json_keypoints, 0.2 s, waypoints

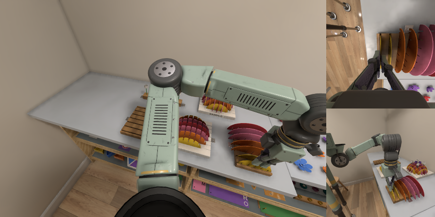R 411 -358 65, 0 0 -100, 93 -36 0, 1. Base. Camera 238 -5 514, 72 -4 -70, -6 -100 0
{"arm": {"points": [411.2, -358.4, 185.3, 401.2, -354.5, 65.3, 421.1, -362.3, 65.3]}, "base": [0.0, 0.0, 0.000]}

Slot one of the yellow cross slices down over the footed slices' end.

{"arm": {"points": [412.8, -356.5, 218.8, 403.5, -352.6, 98.8, 422.0, -360.2, 98.8]}, "base": [-0.1, -0.2, 0.000]}
